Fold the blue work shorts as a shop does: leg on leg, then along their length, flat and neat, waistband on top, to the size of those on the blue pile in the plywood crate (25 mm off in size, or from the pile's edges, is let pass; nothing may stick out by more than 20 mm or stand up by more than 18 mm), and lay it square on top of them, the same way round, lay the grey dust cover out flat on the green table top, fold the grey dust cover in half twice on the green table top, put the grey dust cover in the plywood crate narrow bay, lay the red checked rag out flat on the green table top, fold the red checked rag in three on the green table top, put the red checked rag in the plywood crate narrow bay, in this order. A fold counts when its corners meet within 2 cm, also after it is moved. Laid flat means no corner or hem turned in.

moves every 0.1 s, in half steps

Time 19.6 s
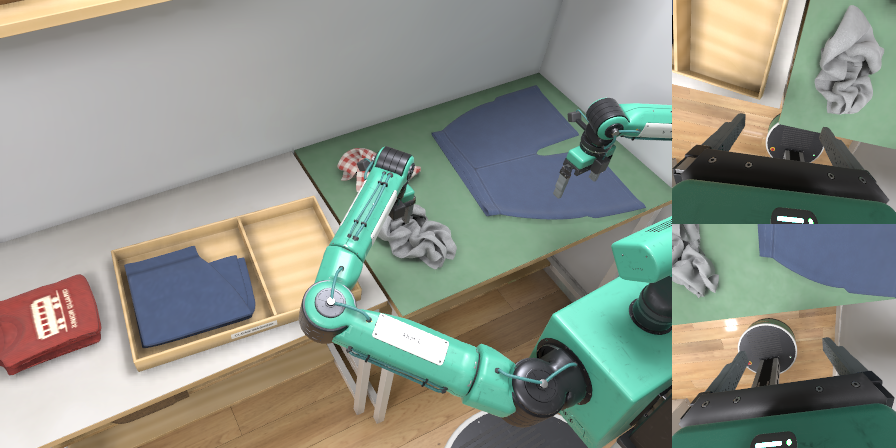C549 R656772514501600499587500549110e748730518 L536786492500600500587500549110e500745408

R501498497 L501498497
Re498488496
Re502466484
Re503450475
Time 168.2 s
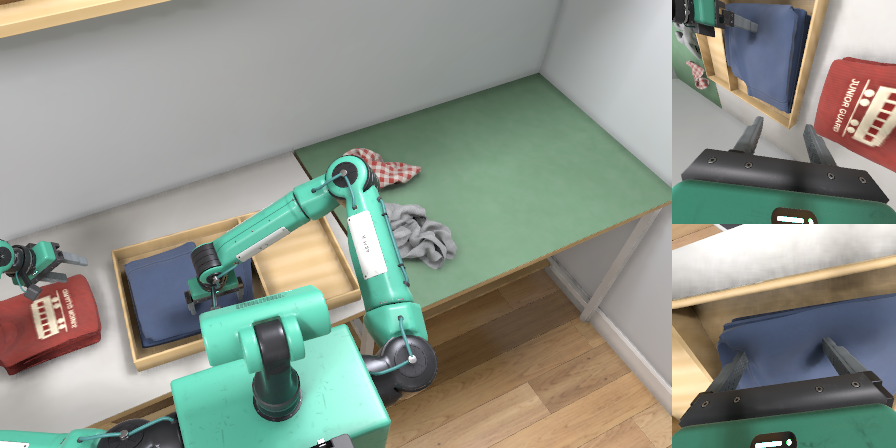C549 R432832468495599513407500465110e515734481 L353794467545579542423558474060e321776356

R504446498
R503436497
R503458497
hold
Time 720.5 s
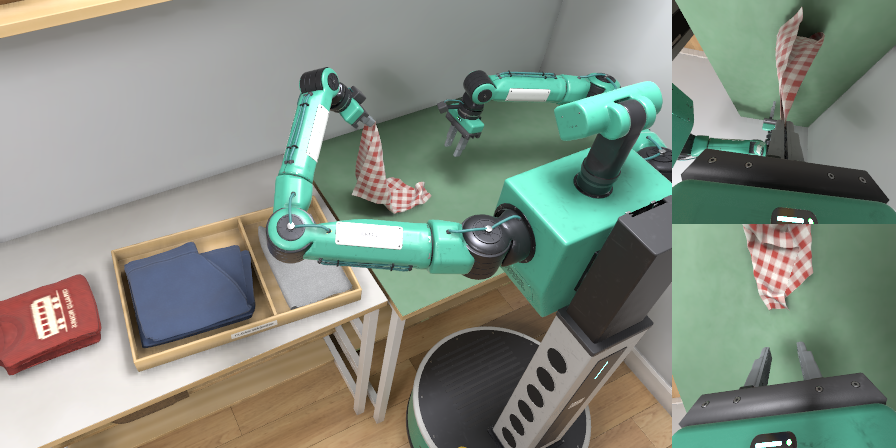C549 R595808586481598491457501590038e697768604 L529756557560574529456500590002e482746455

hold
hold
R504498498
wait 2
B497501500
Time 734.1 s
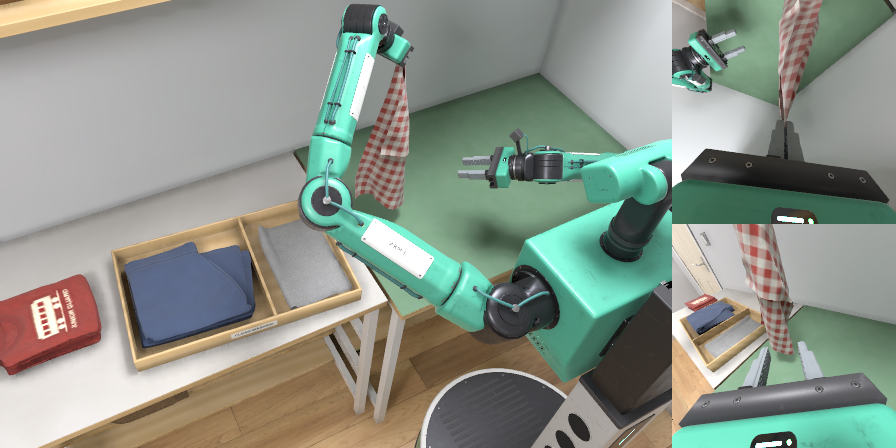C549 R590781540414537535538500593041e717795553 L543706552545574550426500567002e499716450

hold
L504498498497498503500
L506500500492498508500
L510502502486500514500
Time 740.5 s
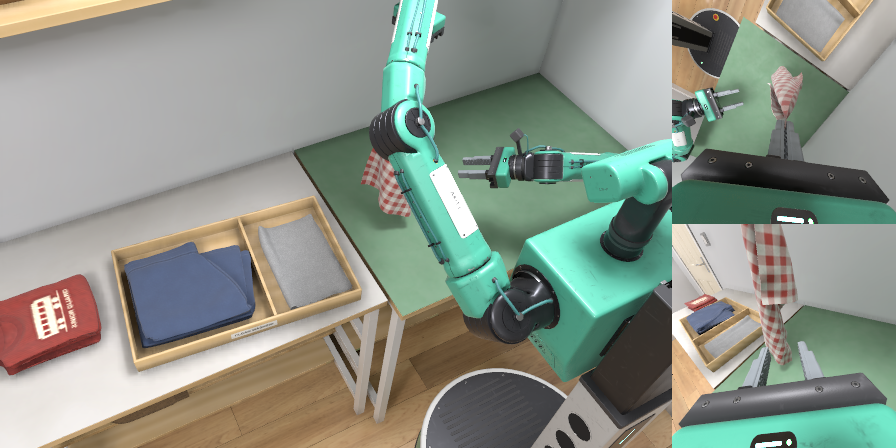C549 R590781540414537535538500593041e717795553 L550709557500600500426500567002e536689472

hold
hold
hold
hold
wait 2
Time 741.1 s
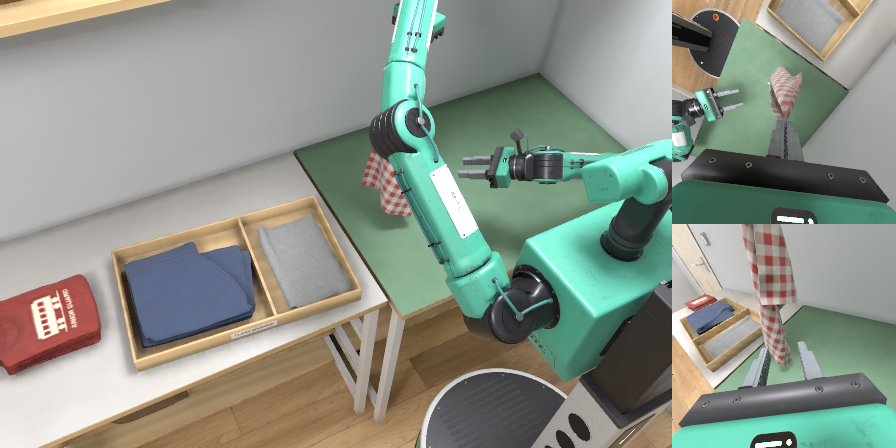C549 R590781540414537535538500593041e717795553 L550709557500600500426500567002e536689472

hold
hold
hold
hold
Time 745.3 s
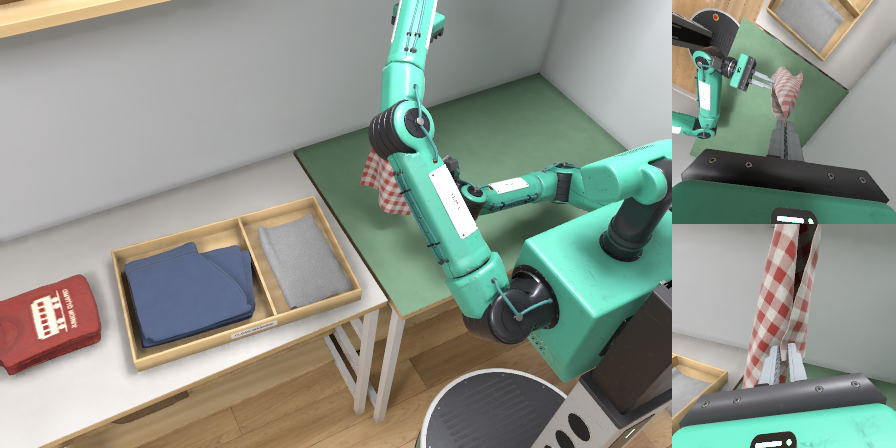C549 R556775548442500581577467555013e666801546 L550710557500600500426500567002e536689472

hold
R501498497500500500487
hold
hold
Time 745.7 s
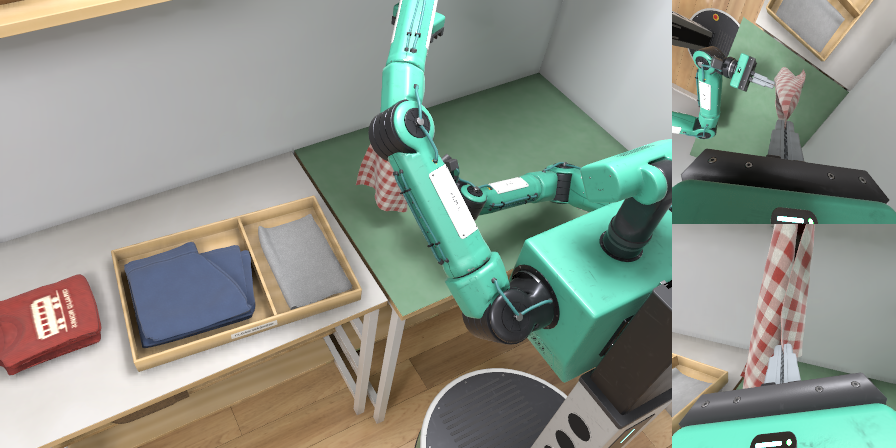C549 R556775548442500581577467555002e666801546 L550709557500600500426500567002e536689472

hold
hold
hold
hold
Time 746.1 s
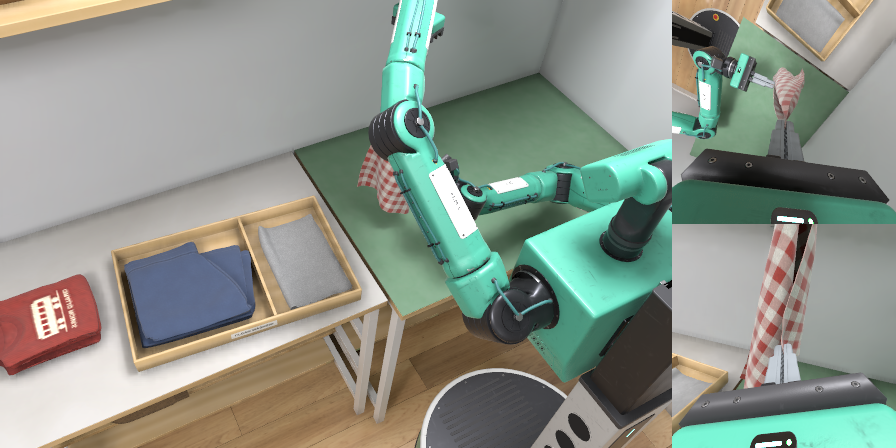C549 R556775548442500581577467555002e666801546 L550709557500600500426500567002e536689472

hold
hold
hold
hold
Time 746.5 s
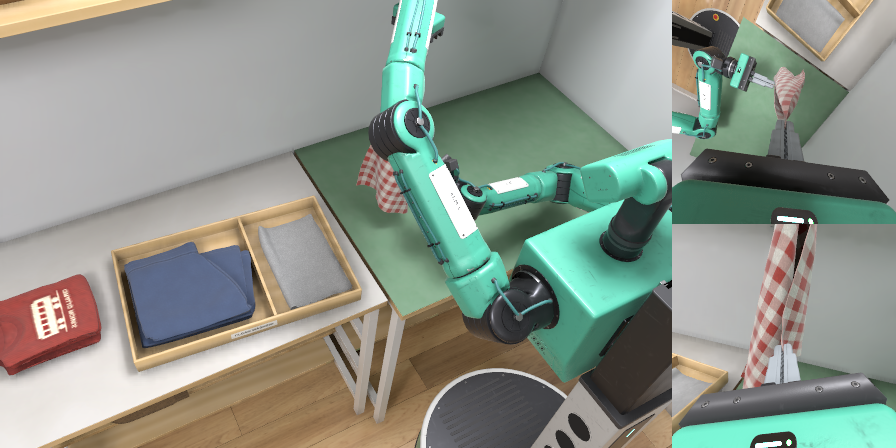C549 R556775548442500581577467555002e666801546 L550710557500600500426500567002e536689472

hold
hold
hold
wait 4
R508496499496496502500 L501500497502500499500
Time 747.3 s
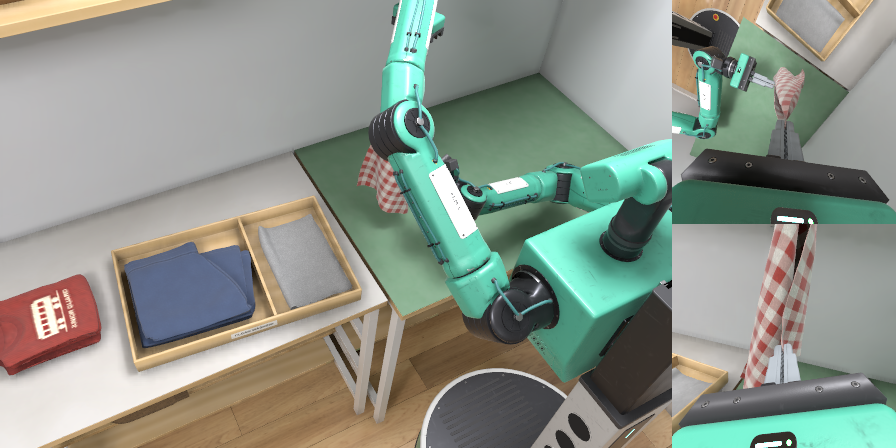C549 R556775548442500581577467555002e666801546 L550710557500600500426500567002e536689472

R513494501493490503500 L499500498504502498500e498496496
R524492505488484507500 L498500496505504496500e496494491
R529490507484480509500 L500500496506504493500
R534486508482476509500 L498502496508506492500
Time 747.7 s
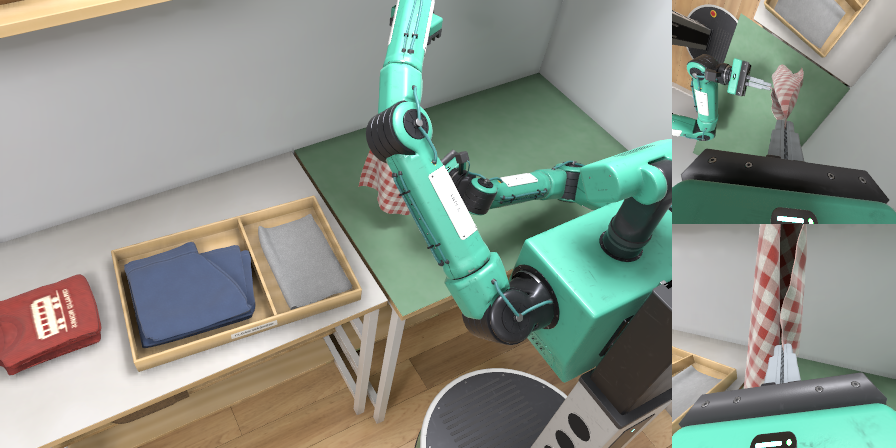C549 R560774550434504575572475565002e674801549 L549710557503600503428500569002e534688469

R532482509482476509500 L497502499508506492500
R530482509482476509500e571486520 L496504500506506493500
R530480509482476508500 L495504498506506493500
R531478511482476508500 L497504497508506492500
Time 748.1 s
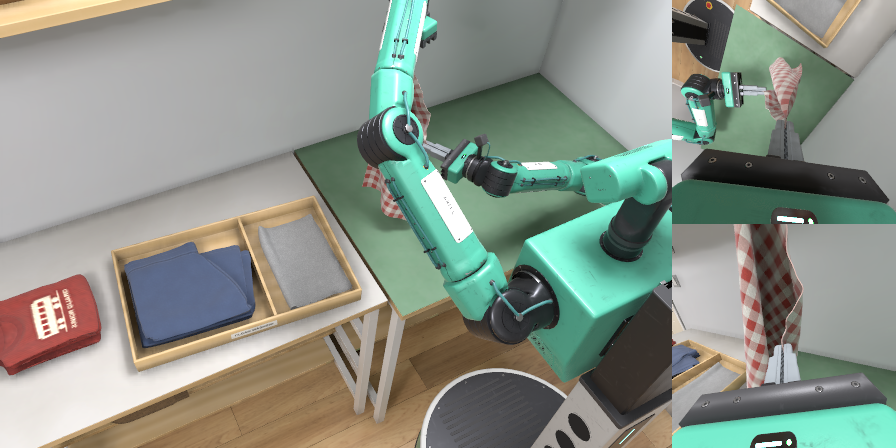C549 R566771552422509561560488579002e688799552 L548711557508599508431500572002e529690467

R530478509483476507500 L497502497508504492500e485506491
R530478509486476502500 L495502498508504492500
R531478513490476496500 L496502500508506492500
R530476516495476487500 L494504500507506491500
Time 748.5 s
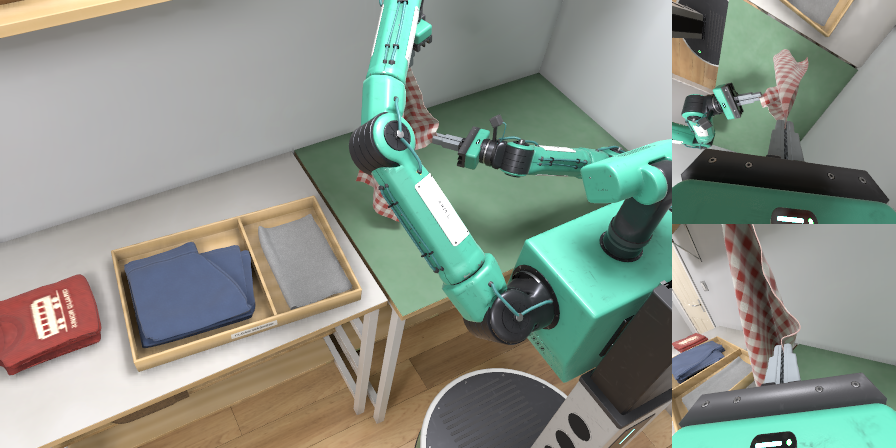C549 R572766554412514546546498589002e702793556 L547712557514598513434500575002e525691464

R529474518496478480500 L494506500507506491500
R528472521497478477500 L493506503508506492500
R527470523497476477500e555396518 L491504504508506492500
R528468525498476479500 L491504504507506491500
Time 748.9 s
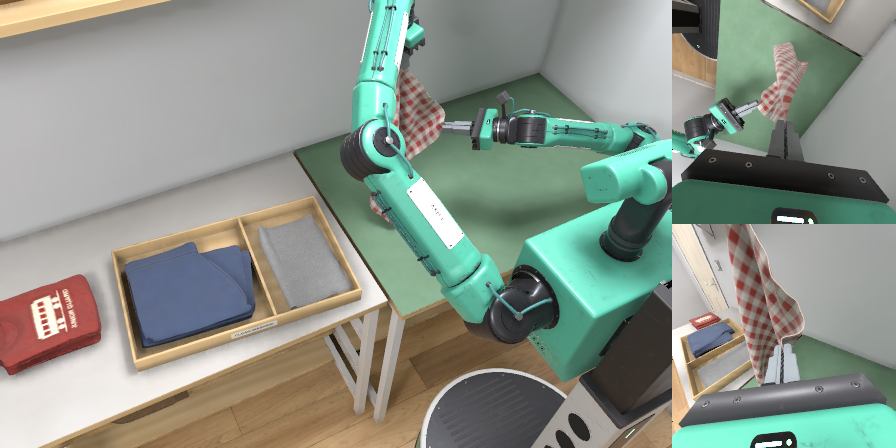C549 R578761559409527531531494595002e714774561 L545714558521596517437500578002e521694463

R529466527497478477500 L491506504509506490500
R527466528497478477500 L492506506509504490500
R523464529497476477500 L492504506507506491500
R523464529498476479500 L490506506508506492500e487526510
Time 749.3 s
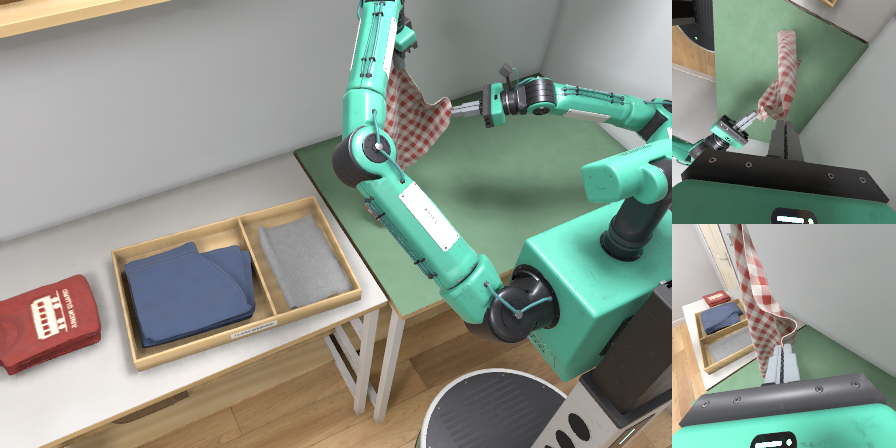C549 R584754566411542516514492599002e722756561 L543715560528594522440499580002e518697462

R522464528498476479500 L490506506508506492500
R520464527499478477500 L490506506507506491500
R519464525499478477500 L490506506507506491500
R518464527503480477500 L490506506510506492500
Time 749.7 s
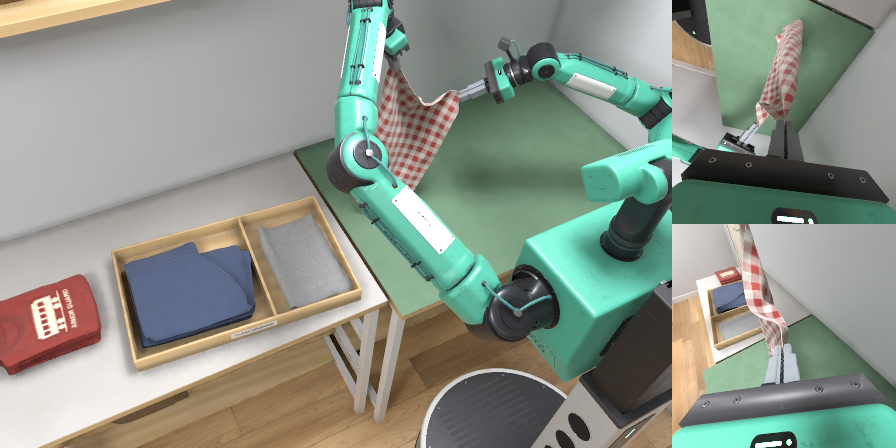C549 R588747572417556502497492600002e720748562 L541717562535591525444499583002e514702462

R517466530507482475500 L490506508512506493500
R515466531511486474500e463454505 L492508508514508492500
R514466533511488474500e460450502 L492506508514508492500
R513464536513486473500 L490506508512508493500
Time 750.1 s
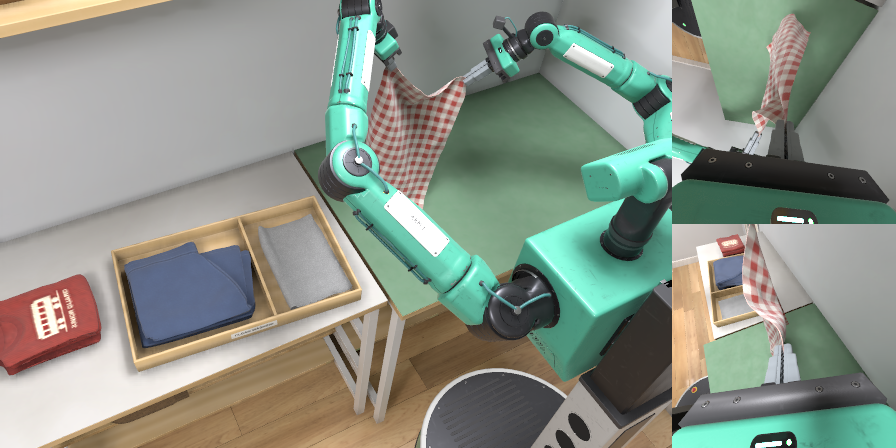C549 R591740580428570497484488598002e713739563 L539718564541586531448494585002e511706461

R513464536513486475500 L491508510512508493500
R511462541512488476500 L491506510512508493500
R511462541511488474500 L490510508512508493500
R508460540513486473500 L489510511514508492500
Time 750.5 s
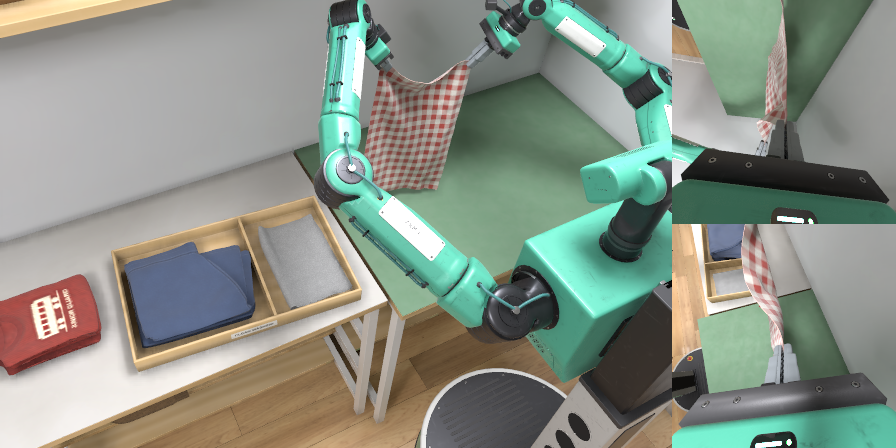C549 R593733589443582496472484595002e702730562 L536721567547581536452489587002e508711461

R505462539513486475500 L491508510514508492500
R505466537512488478500 L493508509512508493500
R503470533509490479500 L494506507510506494500e494514507
R504474526506492484500 L496504506507504495500
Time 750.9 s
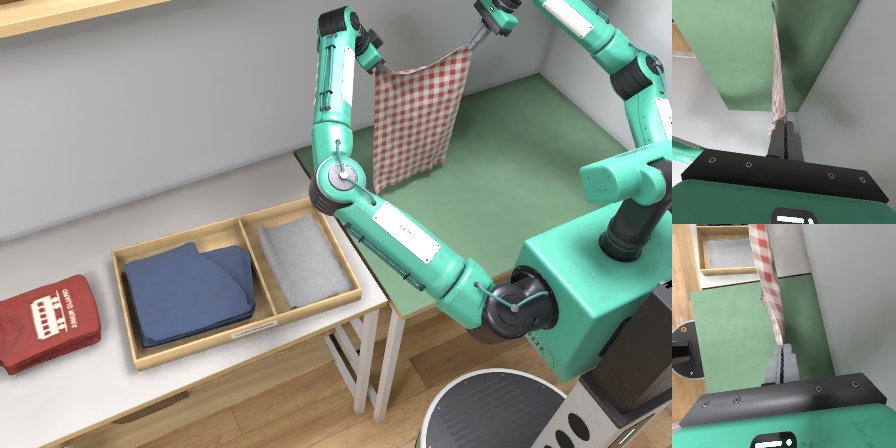C549 R594726597457590498460483590002e690720559 L534723569553575540456484588002e506715461

R503482518506496489500 L497500503506504498500
R503492507
hold
hold
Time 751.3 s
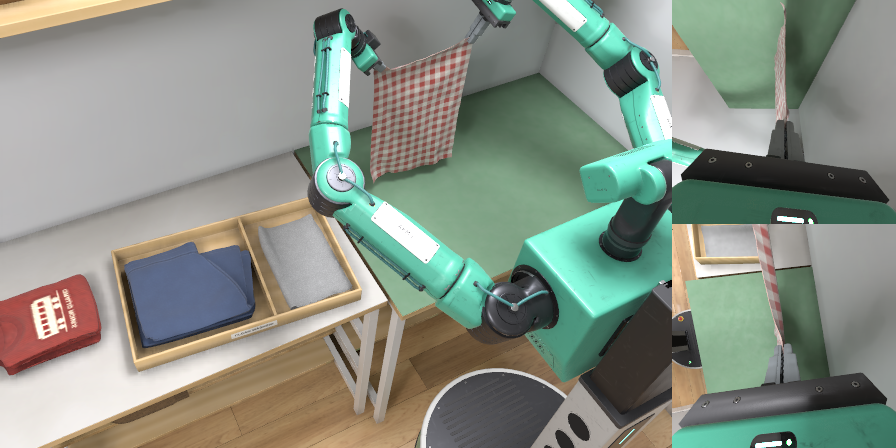C549 R594723599462593500458483589002e685717558 L534723570555573541457482589002e505716461

hold
R503498497500498500500
hold
L504498498
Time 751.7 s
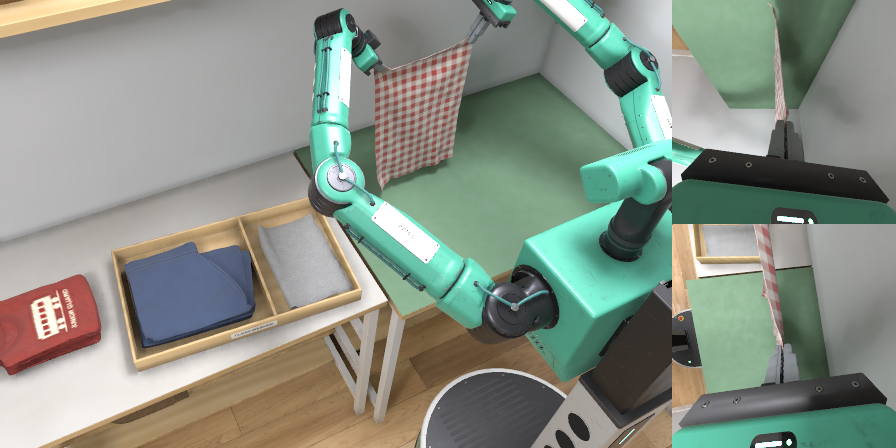C549 R594723599462593500457483589002e685717558 L534723570555573541457483589002e505716461

hold
hold
hold
hold
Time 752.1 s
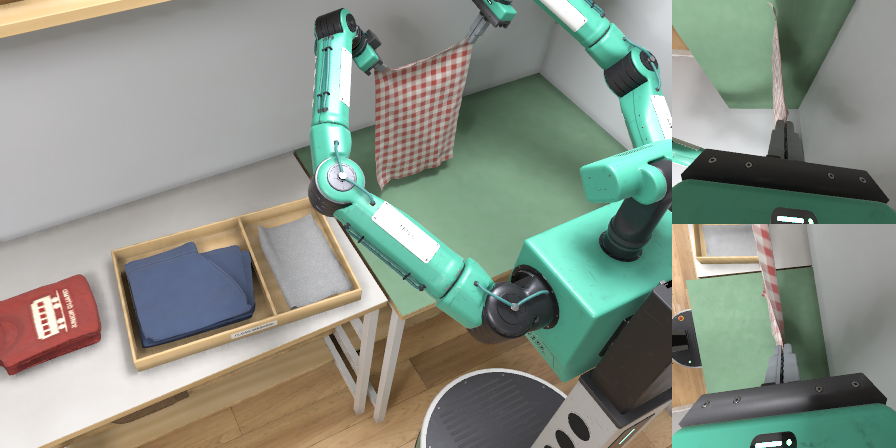C549 R594723599462593500457483589002e685717558 L534723570555573541457483589002e505716461

hold
hold
hold
hold
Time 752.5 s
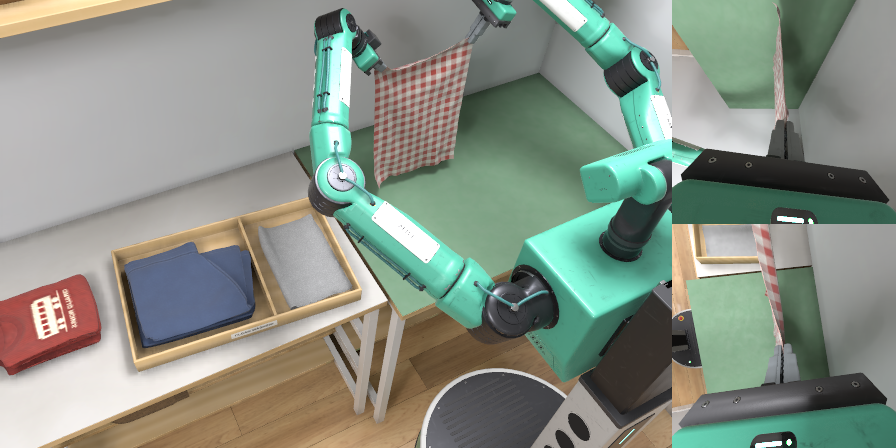C549 R594723599462593500457483589002e685717558 L534723570555573541457483589002e505716461

hold
hold
hold
hold
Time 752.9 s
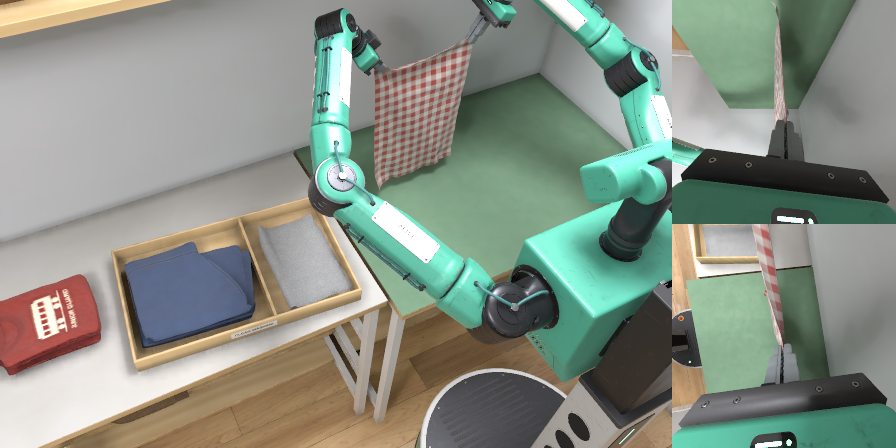C549 R594723599462593500457483589002e685717558 L534723570555573541457483589002e505716461

hold
hold
hold
hold
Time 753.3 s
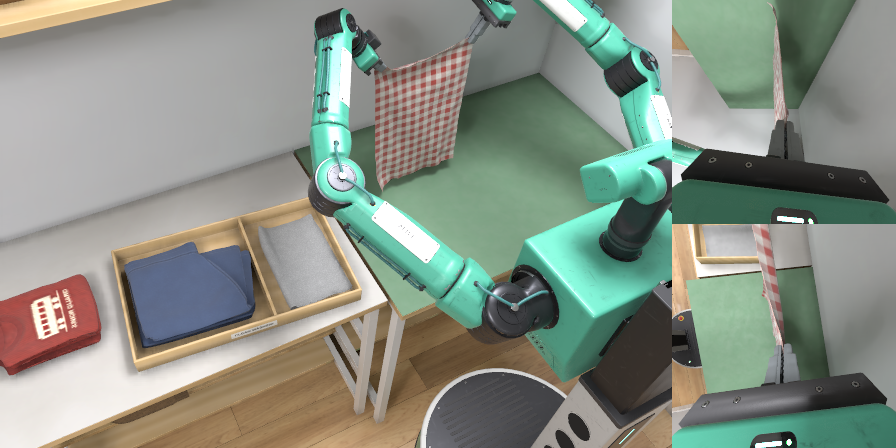C549 R594723599462593500457483589002e685717558 L534723570555573541457483589002e505716461

hold
hold
hold
hold
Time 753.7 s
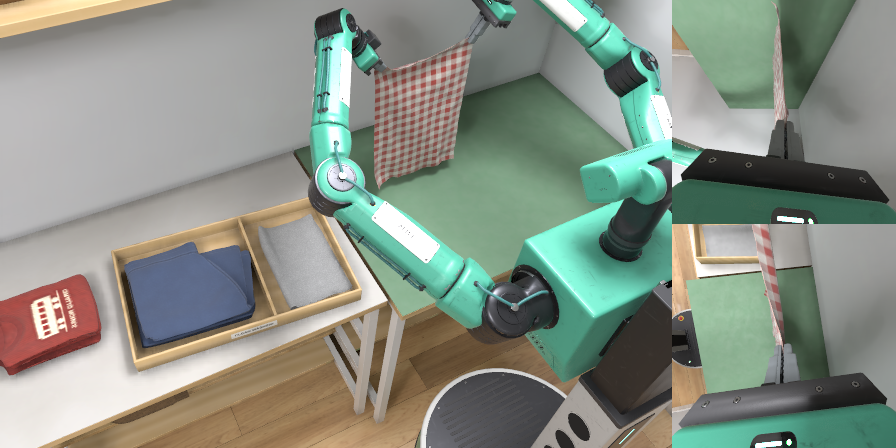C549 R594723599462593500457483589002e685717558 L534723570555573541457483589002e505716461

hold
hold
hold
hold
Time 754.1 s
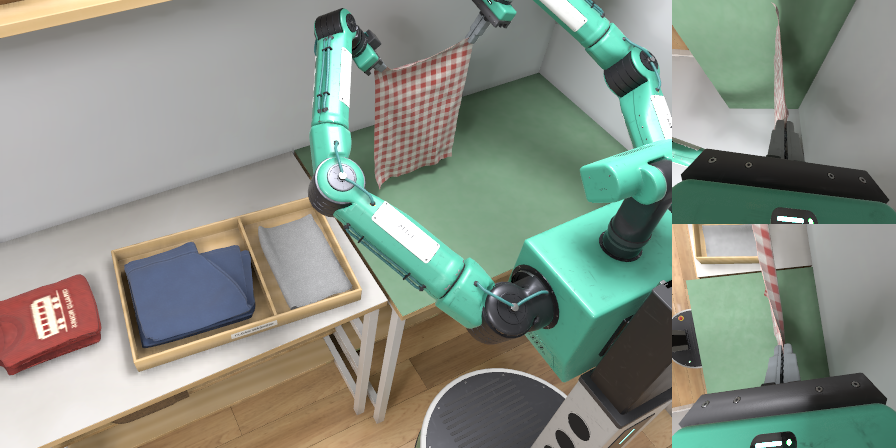C549 R594723599462593500457483589002e685717558 L534723570555573541457483589002e505716461

hold
hold
hold
hold
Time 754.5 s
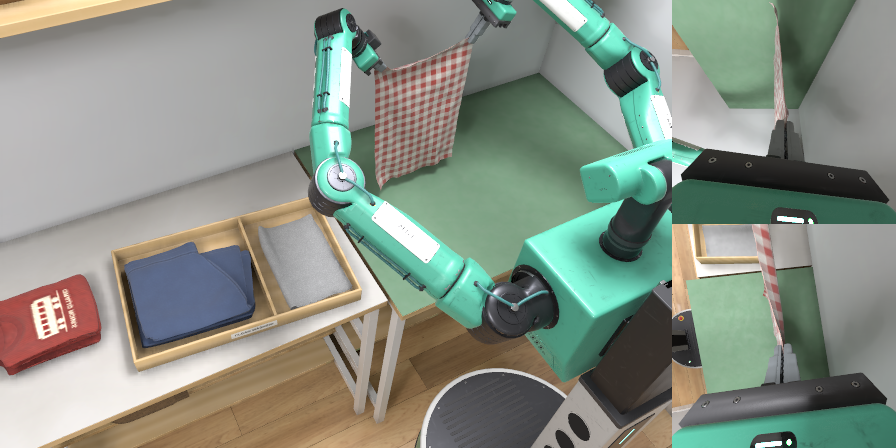C549 R594723599462593500457483589002e685717558 L534723570555573541457483589002e505716461

hold
hold
hold
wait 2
L501500497
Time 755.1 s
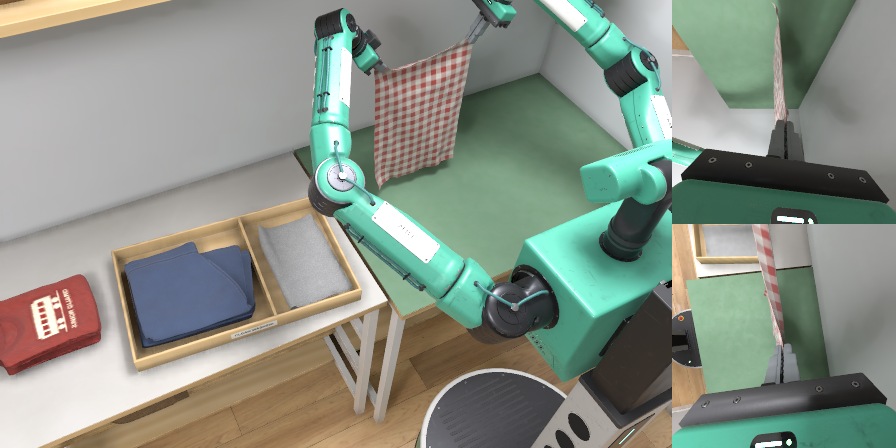C549 R594723599462593500457483589002e685717558 L534723570555573541457483589002e505716461

Re498496501 Le500500506
Re501492502 Le497496503
Re502492506 Le496492502
Re503492507 Le494490502
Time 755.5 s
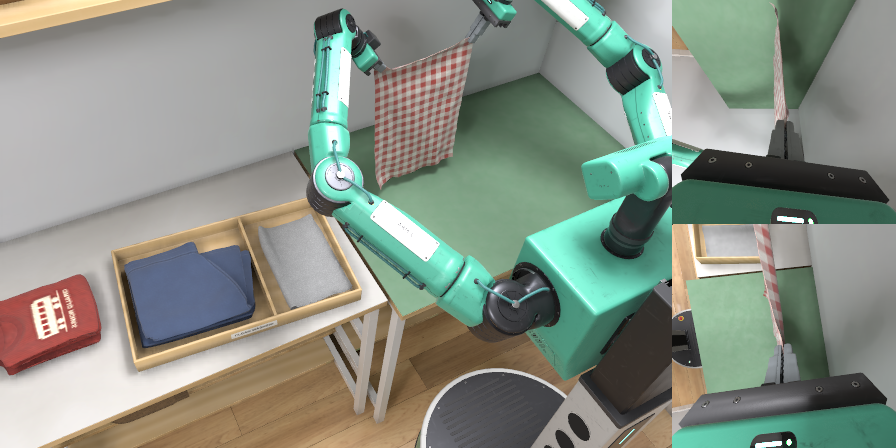C549 R594723599462593500457483589002e687715558 L534723570555573541457482589002e504715460

R502502499e506490508 L504500498e494486500
R502502499e506486508 Le494482500
Re508484508 L501500497e491482499
Re508484508 Le491480499
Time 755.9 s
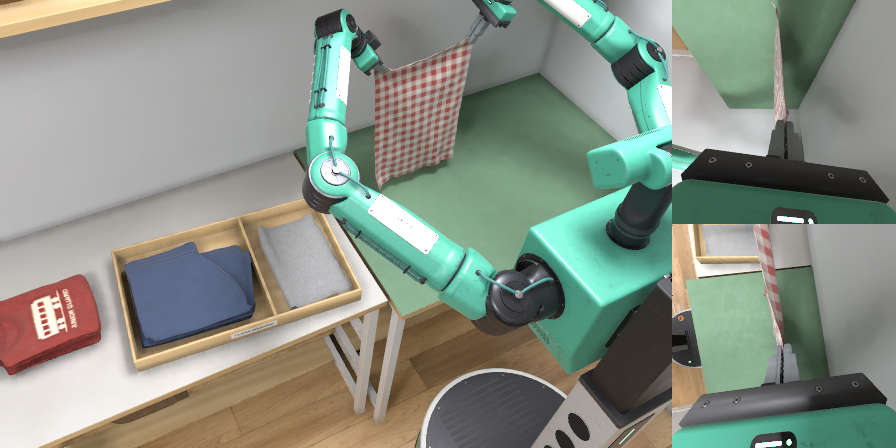C549 R594724599462592500457483589002e690712560 L534724570555573541457483589002e502711459

Re506484508 Le494480500
Re505484507 Le494480500
R504498498e505484507 L501498497e494482502
Re502484506 Le494482502
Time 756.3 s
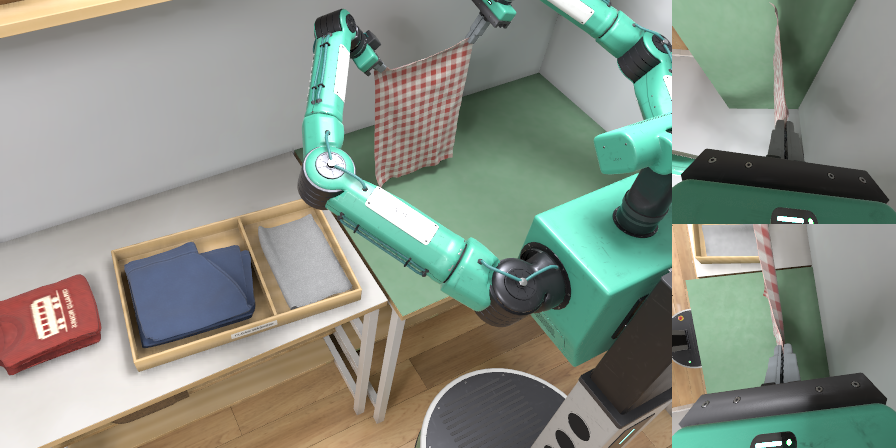C549 R594724599462593500457483589002e692708562 L534723570555573541457483589002e500706458

R501496497e502486504 Le497484503
Re499490503 L503498497e500488504
Re497492503 Le500492504
hold
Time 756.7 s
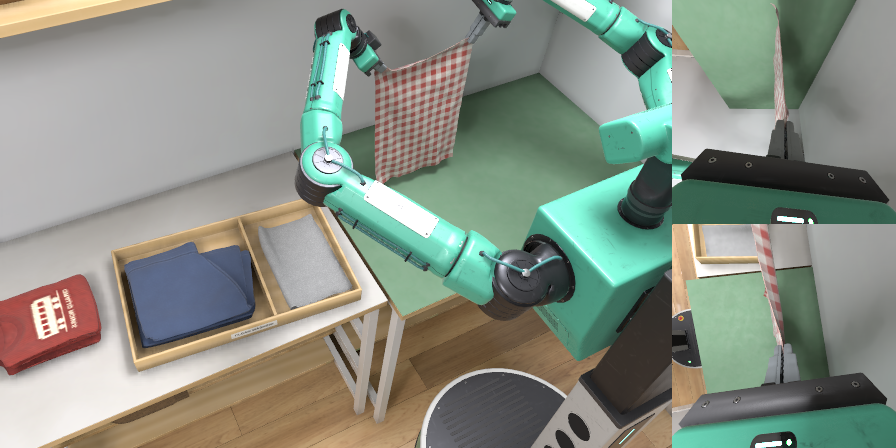C549 R594724599462593499457483589002e694705562 L534724570555573541457483589002e499703457

hold
hold
hold
hold
hold
